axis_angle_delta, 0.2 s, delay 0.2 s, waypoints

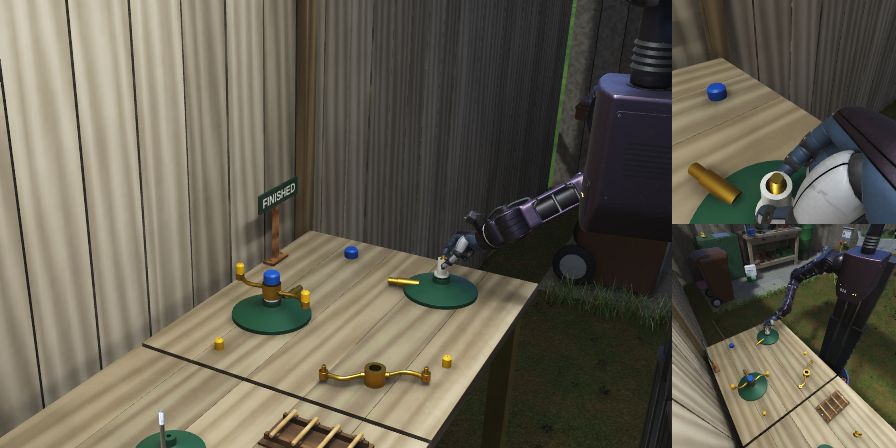R 380 -392 78, 60 21 -77, 32 -95 -2, 11, tips 12 23 104, 13 56 105, 5 38 53, -8 35 47, -18 35 43. Base. Camera 185 1286 849, 24 -89 -38, -96 -27 3

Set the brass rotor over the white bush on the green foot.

position: 0.4 2.2 5.0; rotation: -0.05 -0.06 1.00 6.8; gripper: 3.7; thumb: 0.1 -1.8 0.0; index: 0.0 1.7 0.0; middle: 0.0 0.0 0.5; ring: 0.0 -0.1 0.5; little: 0.0 -0.2 0.4
base: 0.0 0.0 0.0
